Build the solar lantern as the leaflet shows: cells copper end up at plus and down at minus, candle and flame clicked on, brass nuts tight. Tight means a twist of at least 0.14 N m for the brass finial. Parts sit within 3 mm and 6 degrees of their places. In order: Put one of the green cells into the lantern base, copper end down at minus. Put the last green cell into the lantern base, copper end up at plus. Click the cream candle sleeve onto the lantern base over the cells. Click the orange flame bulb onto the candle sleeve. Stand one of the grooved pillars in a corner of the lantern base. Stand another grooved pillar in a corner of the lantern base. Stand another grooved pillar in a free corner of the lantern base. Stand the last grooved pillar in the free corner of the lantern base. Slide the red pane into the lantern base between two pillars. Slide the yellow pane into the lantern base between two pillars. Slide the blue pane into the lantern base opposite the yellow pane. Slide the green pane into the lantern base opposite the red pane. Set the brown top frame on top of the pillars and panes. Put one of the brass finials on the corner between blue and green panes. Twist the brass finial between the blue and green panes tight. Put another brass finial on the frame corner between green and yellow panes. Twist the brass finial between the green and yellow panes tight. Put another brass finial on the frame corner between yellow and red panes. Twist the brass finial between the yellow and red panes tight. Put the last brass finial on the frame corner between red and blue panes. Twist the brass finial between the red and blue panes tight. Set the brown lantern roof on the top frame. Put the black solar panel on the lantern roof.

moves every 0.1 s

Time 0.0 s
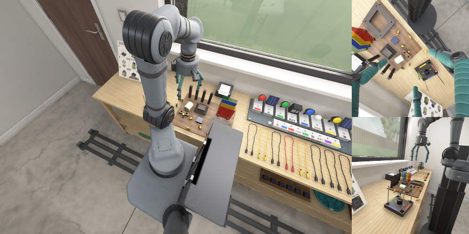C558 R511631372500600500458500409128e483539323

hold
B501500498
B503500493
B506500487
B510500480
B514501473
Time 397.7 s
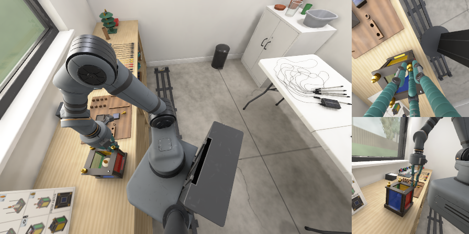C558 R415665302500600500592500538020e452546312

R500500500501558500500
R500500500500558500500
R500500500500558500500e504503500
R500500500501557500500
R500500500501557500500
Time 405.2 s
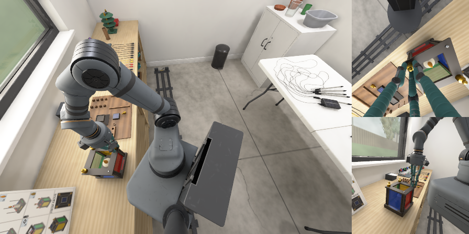C558 R416666302500600501511501401021e453548311

R500501500500558500500
R500501500500558501500
R500501500500557500500
R500501500500557500500
R500501500501558500500
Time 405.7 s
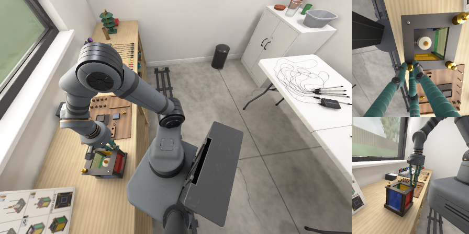C558 R416666302501600500417501444021e455550311

R500501500501558500500
R500501500501558500500e506506498
R500501500501558500500
R500501500501557501500
R500501500501557500500
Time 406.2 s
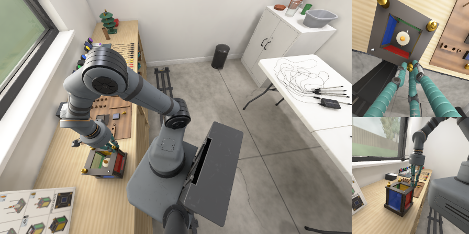C558 R416666302501600500412501548020e457552311

R500501501500557500500
R500501501501554500510
R500501500501534500500
hold
hold
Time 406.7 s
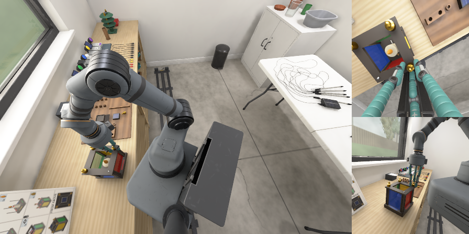C558 R416667302501600500467501594031e458554310

R500499500500500501500
hold
hold
hold
R500501500500476499500
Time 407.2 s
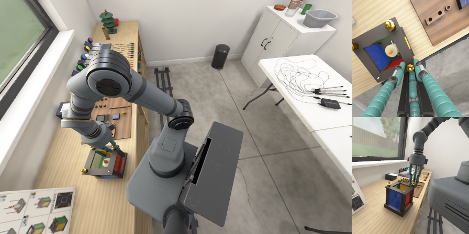C558 R416667302500600500467500594031e459553310

R500500500500451499500
R499500501499443500500
R500500501499443500500
R500500500500442500500e498498500
R500500499500442500500
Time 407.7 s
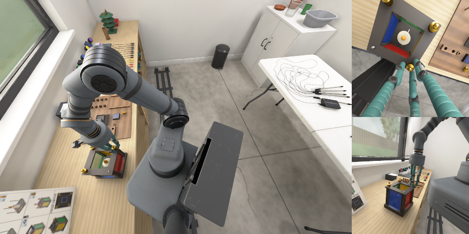C558 R416667302501600500403501522031e456551311

R500500500500443500500
R500500501500443500500
R500500500500442500500
R500500499500442499500
R500500500500443499500
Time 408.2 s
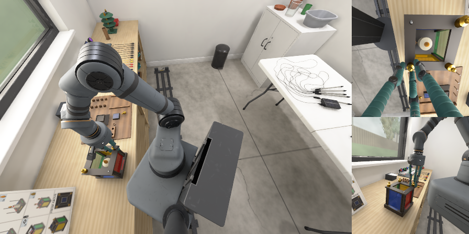C558 R416666302501600501435501424031e454549311

R499500500500443500500
R500500500499443500500e500498501
R501500500500442499500
R500500500500442500500
R499500500500443500500
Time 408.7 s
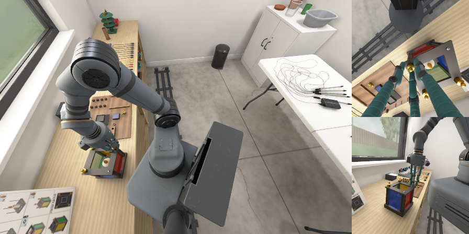C558 R415666302500600501538501407031e453548311

R500500500500443499500
R500500500500442499500
R500500500500442500500
R500500500500443500500
R500500500500443500500e500501500
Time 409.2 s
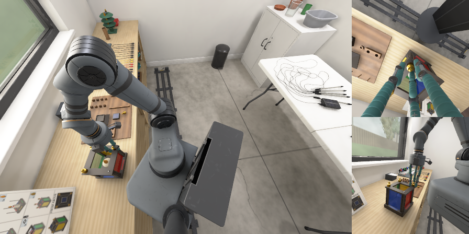C558 R416666302499600500600501490031e452546312

R500501500500442500500
R501500500500442500500
R500500500500443500500
R500500500500443499500
R500500500500446499469
